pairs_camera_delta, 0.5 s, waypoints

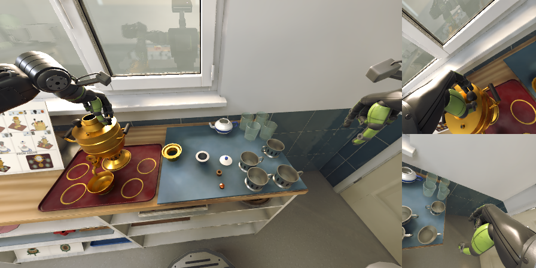R 407 -8 368, 1 75 67, 39 -61 68, 38, tips 15 10 124, 15 84 125, 6 43 74, -10 40 66, -22 39 60. L -349 -57 510, 0 75 66, 22 65 -73, 27, tips 15 -26 124, 24 -68 125, 6 -68 125, -10 -40 64, -21 -39 57. Base. Head -6 42. Camera 544, 0 -74 -67

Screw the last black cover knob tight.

R: position x=+1 y=+0 z=+0 rotation rx=+0.1 ry=-0.6 rz=+0.5 grip=+1 thumb thumb_x=+0 thumb_y=+0 thumb_z=+0 index index_x=+0 index_y=+0 index_z=+0 middle middle_x=+0 middle_y=+0 middle_z=+0 ring ring_x=+0 ring_y=+0 ring_z=+0 little little_x=+1 little_y=+0 little_z=+0 | L: position x=+0 y=-1 z=+0 rotation rx=+0.5 ry=-15.0 rz=-13.4 grip=+1 thumb thumb_x=+0 thumb_y=+0 thumb_z=+0 index index_x=+0 index_y=+0 index_z=+0 middle middle_x=+0 middle_y=+1 middle_z=+0 ring ring_x=+0 ring_y=+0 ring_z=+2 little little_x=+0 little_y=+0 little_z=+2 | base forward=+0 left=+0 turn_left=+0.0
